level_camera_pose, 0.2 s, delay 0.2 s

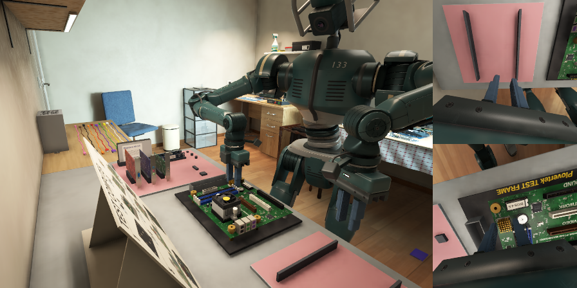R 63 389 789, 1 100 0, 52 0 -85, 34. L 280 312 452, 1 100 0, -29 0 96, 24. Base. Camera 443, 0 31 95, 100 -1 0
R516597447501600500552500415034 L570578363501600500471500596024 B500500500

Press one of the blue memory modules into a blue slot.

R515587448501600500552500415034
